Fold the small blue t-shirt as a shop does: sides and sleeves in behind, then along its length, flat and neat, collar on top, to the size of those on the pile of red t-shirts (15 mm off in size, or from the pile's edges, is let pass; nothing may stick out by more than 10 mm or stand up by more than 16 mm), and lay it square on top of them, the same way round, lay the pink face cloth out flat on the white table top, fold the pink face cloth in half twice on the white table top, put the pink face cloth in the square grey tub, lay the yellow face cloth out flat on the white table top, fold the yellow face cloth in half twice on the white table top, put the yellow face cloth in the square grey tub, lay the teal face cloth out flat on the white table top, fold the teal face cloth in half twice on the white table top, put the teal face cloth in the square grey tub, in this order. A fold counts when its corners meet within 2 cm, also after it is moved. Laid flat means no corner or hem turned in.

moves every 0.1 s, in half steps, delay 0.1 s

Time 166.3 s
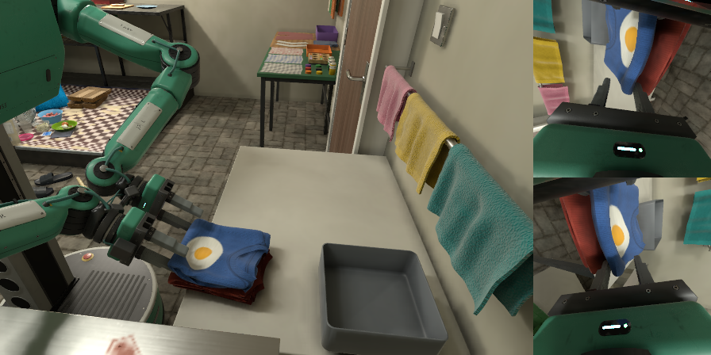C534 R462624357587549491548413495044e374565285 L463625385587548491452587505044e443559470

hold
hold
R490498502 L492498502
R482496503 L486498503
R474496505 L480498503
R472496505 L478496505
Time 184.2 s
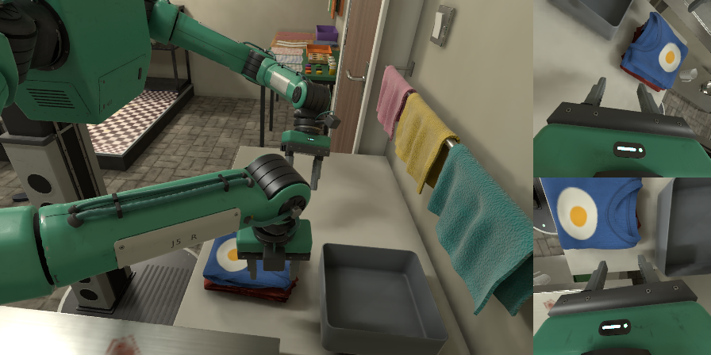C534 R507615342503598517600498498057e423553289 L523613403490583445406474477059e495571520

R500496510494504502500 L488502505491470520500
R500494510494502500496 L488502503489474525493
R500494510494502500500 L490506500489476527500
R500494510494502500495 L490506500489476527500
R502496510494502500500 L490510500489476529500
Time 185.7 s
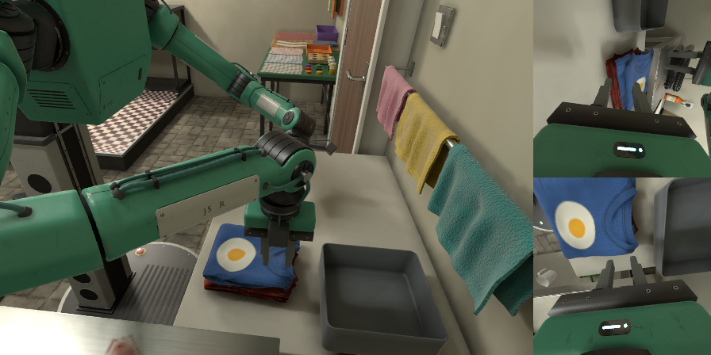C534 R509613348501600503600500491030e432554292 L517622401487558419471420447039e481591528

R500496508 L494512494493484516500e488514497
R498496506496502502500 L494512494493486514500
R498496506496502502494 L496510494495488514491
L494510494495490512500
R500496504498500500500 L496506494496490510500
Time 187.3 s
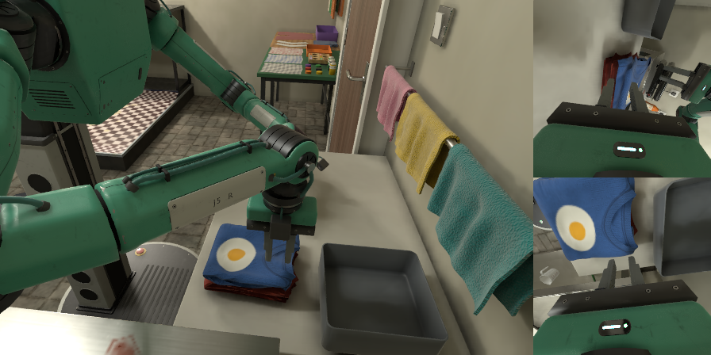C534 R510613349500600500599500490024e435554294 L514627396491547412495412453030e475598526

L489502476488500501500
L489504474488500501496
L493504472488500501500
L493504470492500500500
L495506472496500500500
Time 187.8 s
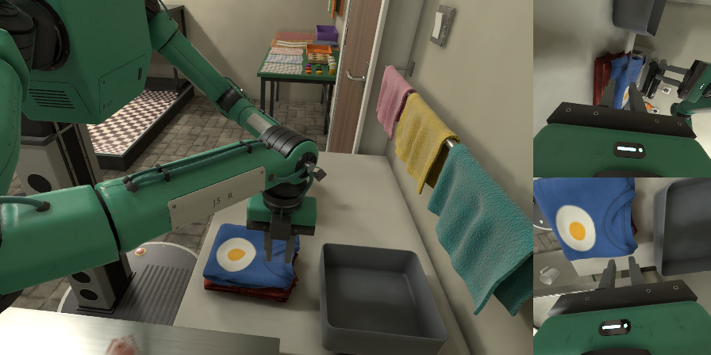C534 R510613349500600500599500490024e435555294 L513628389490538408496408462026e471603521

L495502472
L495502474
L495498476
L497498480
L497498486
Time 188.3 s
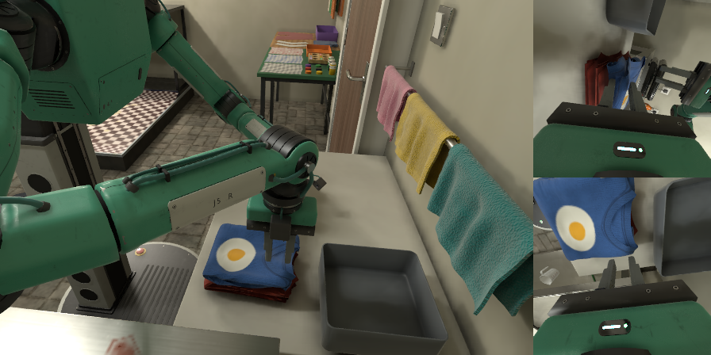C534 R510613349500600500599500490024e435555294 L512629382490538408496407463026e471604514

L498496492
hold
L498498502
hold
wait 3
L498494504500500500492
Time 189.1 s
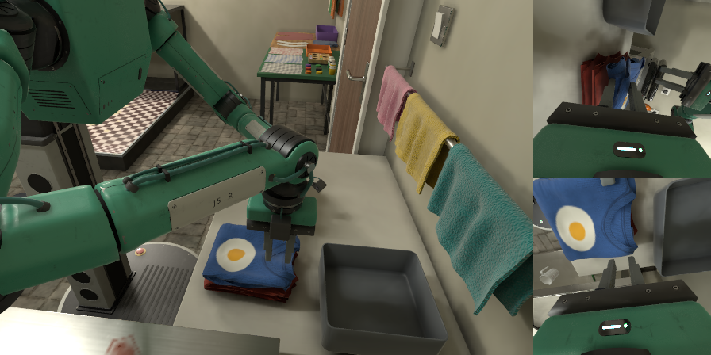C534 R510613349500600500599500490024e435555294 L511629380490538408496407463026e471604512

L498492504500500500490
L500490504500500500490
L498490502500500500492
L498490500500500500492
L498492500498500500495
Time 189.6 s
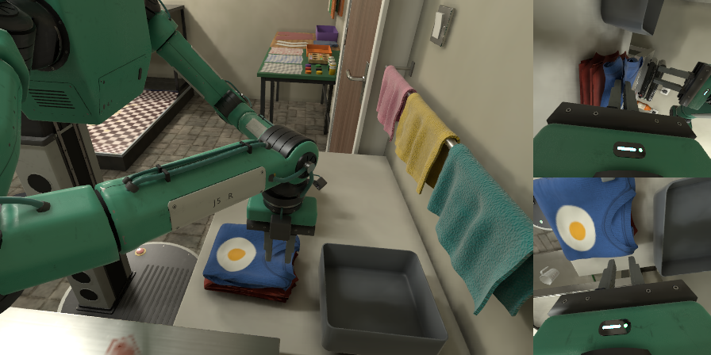C534 R510613349500600500599500490024e435555294 L512627380490538408496407462006e472604512

hold
L498498502500500500500
L498498504
L498498508
L501498512
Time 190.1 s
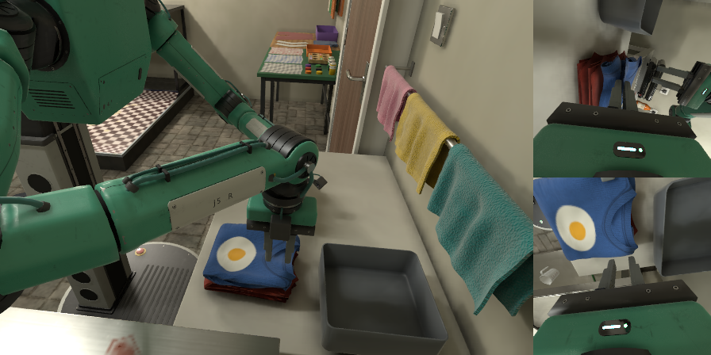C534 R510613349500600500599500490024e435555294 L512627380490537408496407463004e472604512

L501496512e504494508
L501498514
L503498514
L503498514
L501498514
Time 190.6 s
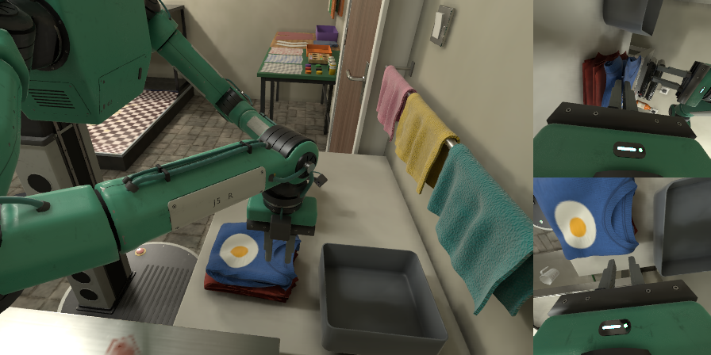C534 R510613349500600500599500490024e435554294 L512627383490537408496407463004e472603515

L501498512
L500498510
hold
hold
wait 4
R478498509
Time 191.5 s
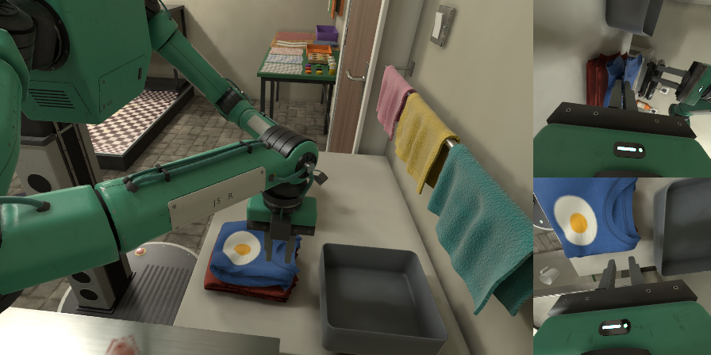C534 R510613349500600500599500490024e435554294 L513627385490537408496407463004e472603517

R455500516 L496498500
R437502519
R431504521 L494500500
R431506521 L496500500
R433512521 L496500500
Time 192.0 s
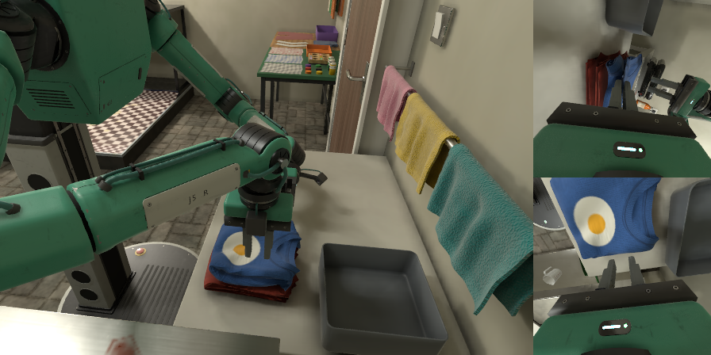C534 R498613353500600500599500490024e429554291 L512627385490537408496407463004e472603516

R443518519 L498500500
R451524516 L496500500
R462532512
R472536509 L496500500
R484528505
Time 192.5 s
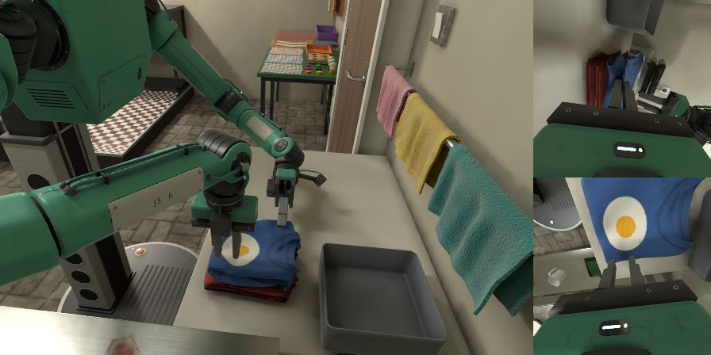C534 R485618356500600500599500490024e422555289 L512627385490537408496407463004e471603516

R492516500
R494514498
R494516498
R494518500
R494516500
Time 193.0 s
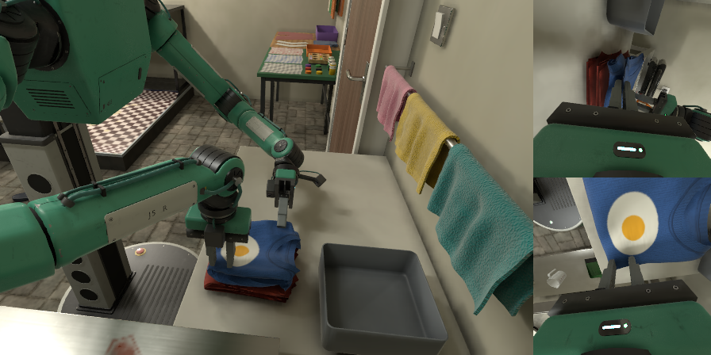C534 R482625357500600500599500490024e420557289 L512628384490537408496407463004e471604516

R496516500
R498514500
R498510502
R498506502
hold
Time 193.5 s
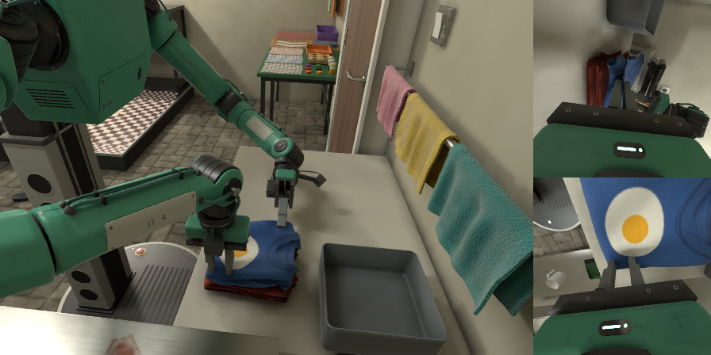C534 R482630356499600500599501490024e420558289 L512628384490537408496407463004e471604516

R500500502
hold
hold
R498500502
R498504502
hold
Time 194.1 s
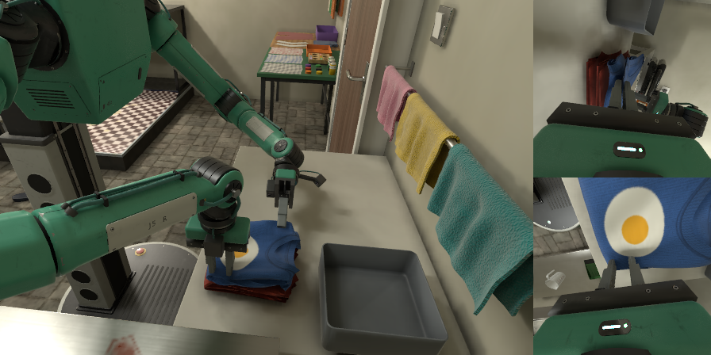C534 R482631356500600500599500490024e420558289 L512628384490537408496407463004e471604516

hold
hold
R498502502
R498504502
hold
hold
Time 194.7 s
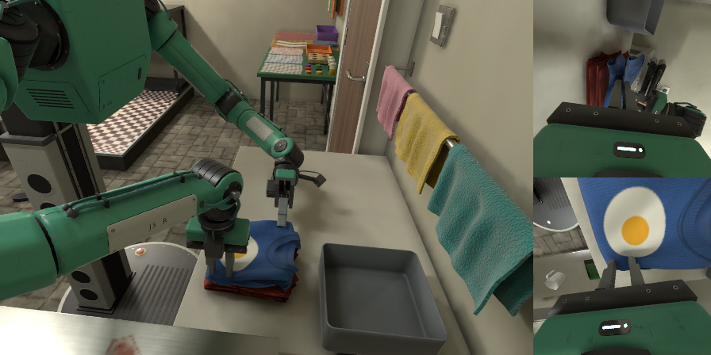C534 R482632356500600500599500490024e420559290 L512627384490537408496407463004e471604516

R498504500
R498506500
R498506502
hold
L500498502
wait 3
R498488500
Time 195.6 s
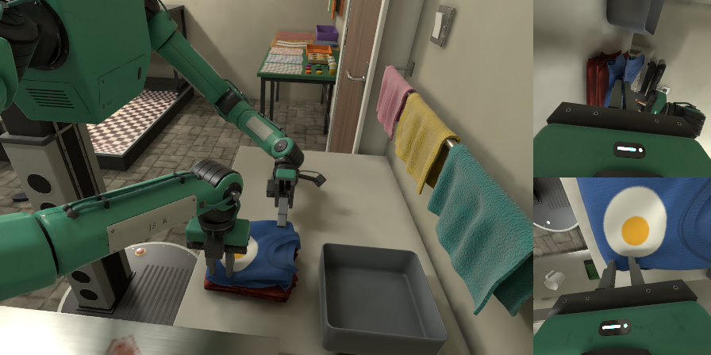C534 R482632356500600500599500490024e420559290 L512627384490537408496407463004e471603516

R498472500
R498460502
R502452504
R516454501
R534460498
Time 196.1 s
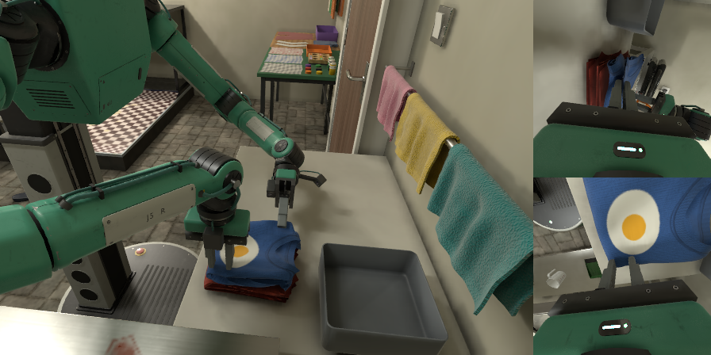C534 R482625356500600500599500490024e420556289 L512627384490537408496407463004e471603516

R558468497e541496512
R572476497
R572488497
R564500497
R554508498
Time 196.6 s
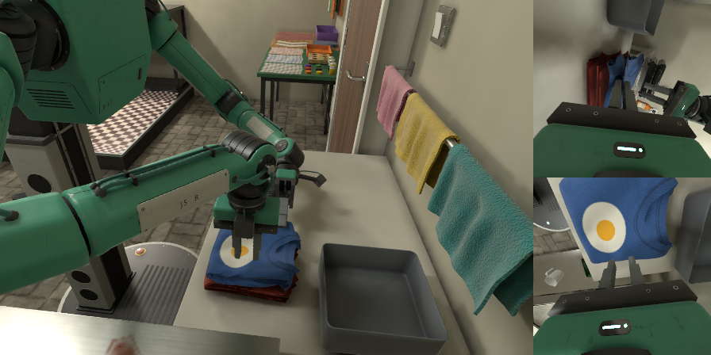C534 R497618355499600500599501490024e429556292 L512628384490537408496407463004e471604516

R548512496500500498490
R542516496
R534516498
R518514501
R506512502
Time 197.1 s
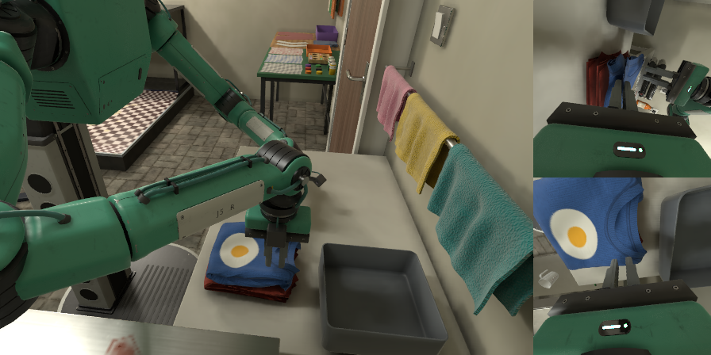C534 R509622354500600500599500490014e436559296 L512627384490537408496407463004e471604516

R498514502
R498516500
R498520502
R500522502
R500520502
